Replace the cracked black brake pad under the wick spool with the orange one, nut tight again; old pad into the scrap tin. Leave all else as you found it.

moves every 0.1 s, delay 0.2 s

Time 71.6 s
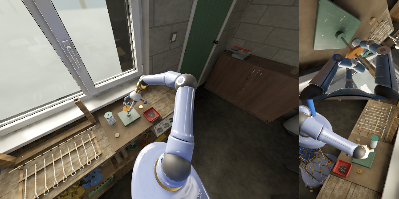C548 R459659373450579464435438455055t500528602i534519647m466519647e541574342

R500526500
R500520500
R500514500
R500509500
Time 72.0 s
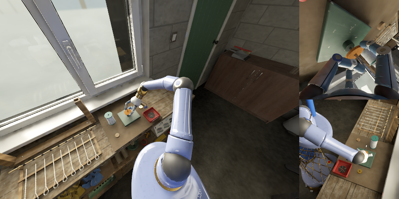C548 R459671373450579464436438455055t500528602i534519647m466519647e540581346

hold
hold
R500500500
hold
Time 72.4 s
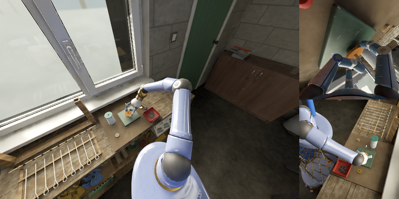C548 R459676373450579465435438455055t500528602i534519647m466519647e540583347

Ri506504500m494504500
Ri507504501m493504501
Ri507504501m493504501
Ri507503500m493503500
Ri504502499m496502499
Ri501501499m499501499
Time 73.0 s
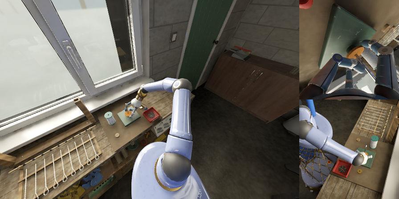C548 R459676373450579465435438455064t500528602i540523647m460523648e540583347

hold
hold
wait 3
R504492503
R508483506
